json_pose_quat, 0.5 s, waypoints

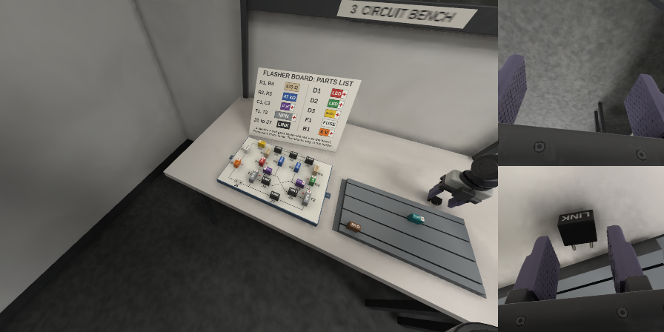R 189 -769 21, 0 -1 -100, -92 -39 1, 47. L 526 452 263, 0 0 -100, 64 -77 0, 94. Base. Head -25 52. Camera 228 -32 551, 56 -26 -79, -42 -91 0
{"right": {"position": [0.189, -0.769, 0.021], "rotation": [0.004, 0.835, -0.550, 0.000], "gripper": 0.047}, "left": {"position": [0.526, 0.452, 0.263], "rotation": [0.000, -0.940, -0.341, -0.002], "gripper": 0.094}, "base": [0.000, 0.000, 0.000], "head": [-0.435, 0.906]}

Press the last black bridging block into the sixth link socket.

{"right": {"position": [0.189, -0.769, -0.005], "gripper": 0.007}, "left": {"position": [0.526, 0.452, 0.264]}}
